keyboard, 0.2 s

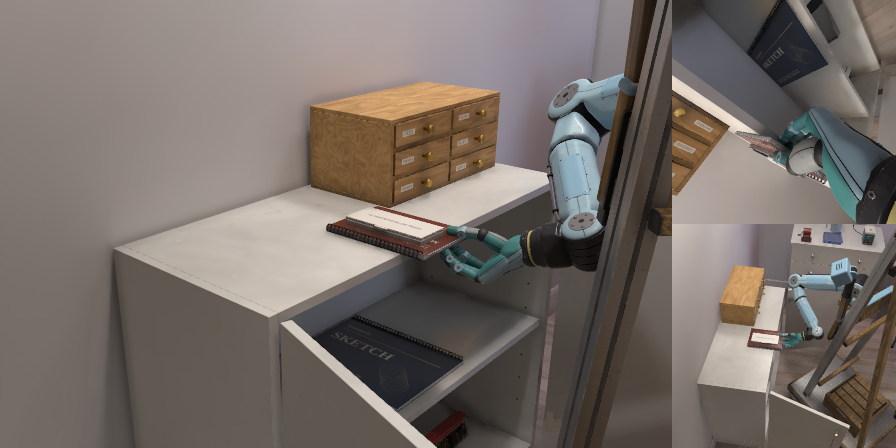R 200 468 1198, -82 -30 48, -26 95 15, 4, tips 15 37 124, 21 57 126, 4 57 125, -13 56 122, -27 53 110. Camera 1270, 0 35 94, 100 0 0

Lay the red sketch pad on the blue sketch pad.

> r2 x4 ring 0 -3 0
